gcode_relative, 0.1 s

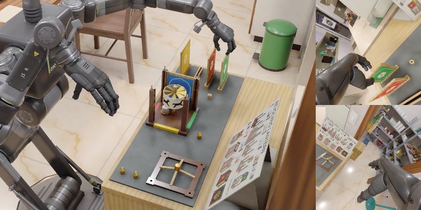R 416 -359 1366, 0 0 -100, 100 0 0, 96, tips 15 -12 123, 21 106 124, 4 106 125, -13 107 122, -28 104 102. L 591 524 1050, 4 25 -97, -99 14 0, 28, tips 15 -25 124, 24 -69 126, 6 -68 125, -10 -40 66, -22 -39 59. Base. Camera 867 -1164 2119, -25 73 -64, 94 35 3

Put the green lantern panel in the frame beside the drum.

T1 G91 G1 X0.3 Y-0.1 Z-0.1
T2 G91 G1 X2.9 Y5.0 Z-4.7 A0.1 B-0.2 C1.8 S28.3
